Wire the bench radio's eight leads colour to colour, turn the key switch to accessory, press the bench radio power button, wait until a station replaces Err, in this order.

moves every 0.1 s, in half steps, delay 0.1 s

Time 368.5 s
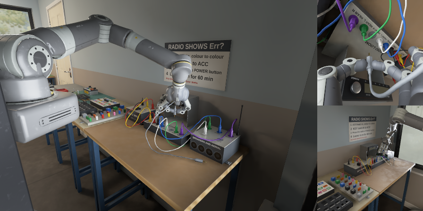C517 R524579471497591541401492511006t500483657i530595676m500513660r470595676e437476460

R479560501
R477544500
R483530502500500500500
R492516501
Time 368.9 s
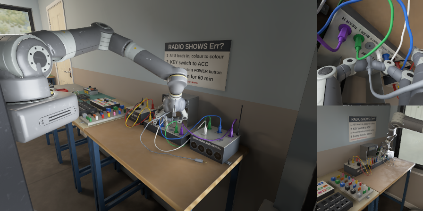C517 R521589472498591541401492511006t500483657i530595676m500513660r470595676e436481461

hold
hold
hold
hold
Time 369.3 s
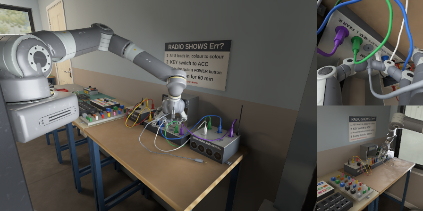C517 R520590472497591541401492511006t500483657i530595676m500513660r470595676e436482462

hold
R500508500494500498500
R500514500487500497500
R500512500490500497500
R500508500
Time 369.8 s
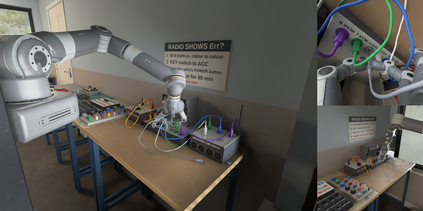C517 R520592472498593536401494512006t500483657i530595676m500513660r470595676e434484462

R500508497
R500510500
R500510500
R500510500
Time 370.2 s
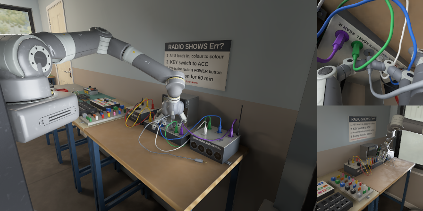C517 R520594471499594535401495512006t500483657i530595676m500513660r470595676e434486463

hold
hold
hold
R499508502
R499514502
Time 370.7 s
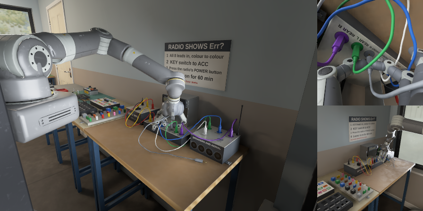C517 R520595471499594535401495512006t500483657i530595676m500513660r470595676e434486463

R499518502e500518503
R499520502
R499522502
R499526502
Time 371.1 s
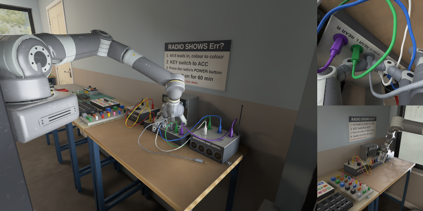C517 R520598471499593535401495512006t500483657i530595676m500513660r470595676e434489463

R499526502
R499530502
R497530500
R497530500
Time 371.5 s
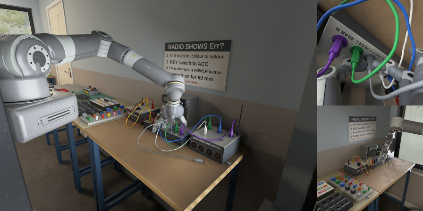C517 R520599471500593536401495512007t500484656i530595676m500514659r470595676e434489463

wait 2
R497520500t500516492i500503499m500472483r500503499
R497512500t500507497i500513494m500485493r500513494
R497502500t500496501i500524486m500502500r500522487
R497490500t500492502i500521486m500509501r500521486
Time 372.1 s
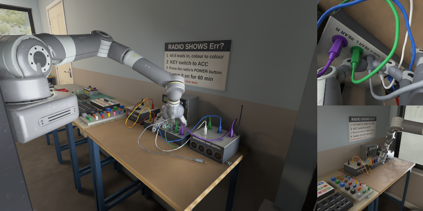C517 R520598471499594535401495512007t500483656i530603673m500513658r470603673e434489463

R498476499t500492503i500517487m500511502r500516489
R498458499t500493502m500510502r500510492
R498436499t500497501m500505501r500506495e485462496
R497416498e482452494
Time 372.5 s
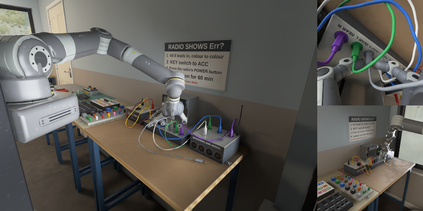C517 R520593471499593536401495512024t500476658i530622659m500522660r470623659e433485463

R498398496t500501499i500501499r500505496e479438489
R496388495m500499500e479432484
R496396495t500501500m500498500r500503497e481438483
R498416496e487452485
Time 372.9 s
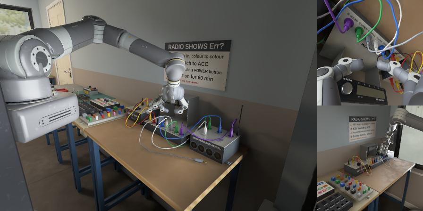C517 R519568470500593536401495512026t500475657i530624657m500524660r470625657e427469460

R498454499
R502486501
hold
R500502500
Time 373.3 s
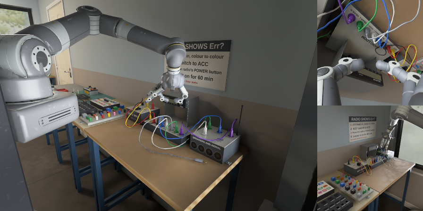C517 R519560470499593535401495512024t500475658i530624657m500523660r470625657e426465458

hold
hold
hold
R499500469497490498500t500496500m500504500
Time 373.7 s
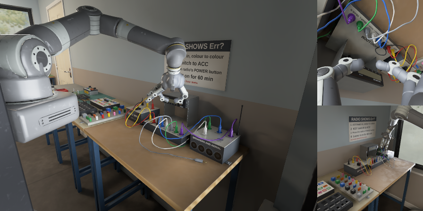C517 R519560470499593535401495512024t500475658i530624657m500523660r470625657e426465458

R495500434495476496500t500488500m500512500
R496500406494468495500t500485507m500519512
R497500392490462493500t500484512e523512500
R499506393489458491500t500489510e528524503
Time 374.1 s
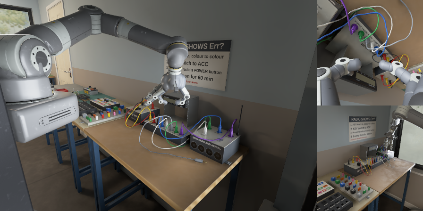C517 R518560457497595532400498496043t500467659i530624657m500533663r470625657e429465458

R505514401489456491500e536530502
R521524410489454491500e546542502
R531534423486450492500t500498501e548556504
R538540431486448492500t500501499e548564504
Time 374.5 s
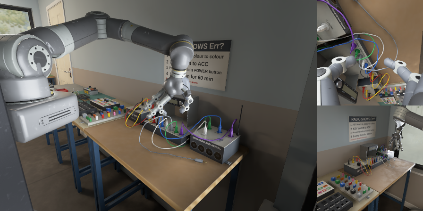C517 R521564433494597522409503458063t500456670i530624657m500542672r470625657e440475458

R540542435487450490500t500501499
R541542433487450487500t500501499
R541542436487450487500
R545546438489452489500
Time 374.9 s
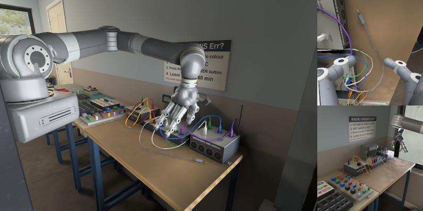C517 R528572419494599511430504429063t500456670i530624657m500542672r470625657e447486458

R548550444489456491500e540572488
R559558452492468494500e545574481
R565566461495478494500
R555566477496488495500
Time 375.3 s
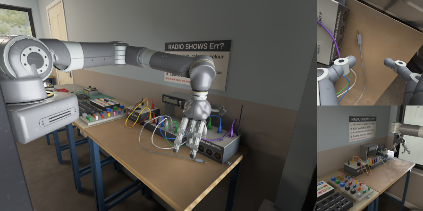C517 R542585405498600502458500409063t500456670i530624657m500542672r470625657e460505453

R536560495498494496500
R507544518
R481532531500500497500
R473522535
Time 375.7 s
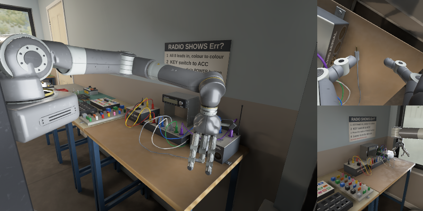C517 R547597405499600500463500407063t500456670i530624657m500542672r470625657e461511452

R475514529
R485508516
hold
hold
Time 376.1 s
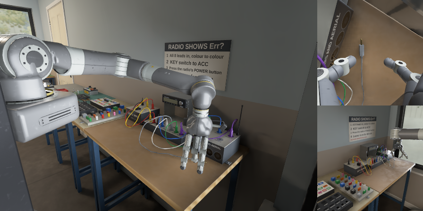C517 R543600410500600500463500407063t500456670i530624657m500542672r470625657e457512455

hold
R500506497492504481500
R499510494482508461500e398572538
R496512495478510450500
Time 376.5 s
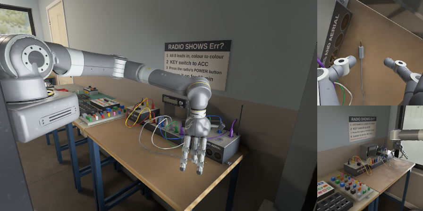C517 R543601409514599494460500408063t500456670i530624657m500542672r470625657e446519459

R499514494478510450500
R500518497486506466500
R496524502492502484500
R492528507
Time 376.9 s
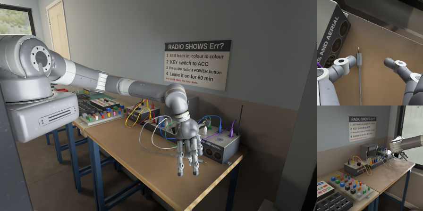C517 R543605409537591482456500410063t500456670i530624657m500542672r470625657e427534461

R492528507t500499500
R495520504502500501500
R495512496504500505500
R495506484510498520500e554472499
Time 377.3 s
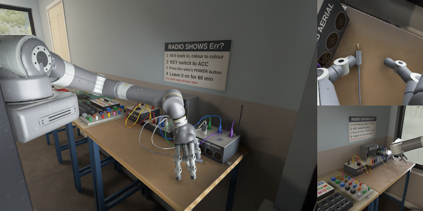C517 R542609410537591482456501410063t500455670i530624657m500542672r470625657e426536460

R493506472515498537500m500501500e603444491
R494504468520500546500t500502500e634424477
R493500470524502548500m500502500e639424460
R496486482516502535500t500504500m500503500
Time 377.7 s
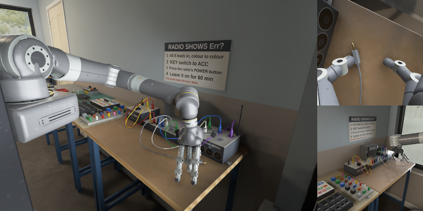C517 R540609405507600497456501410064t500453670i530624657m500541672r470625657e452521456

R498470499505502516500
R495456514t500501500m500501500
R492452517502500501500
R496470509m500499500
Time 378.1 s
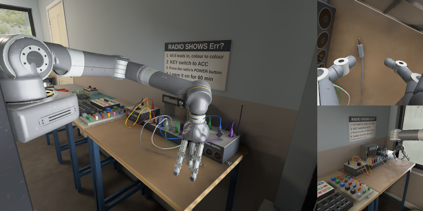C517 R539602406500600500455500411064t500456670i530624657m500543672r470625657e456515455

hold
R500500500
hold
R501502498t500502498m500495494
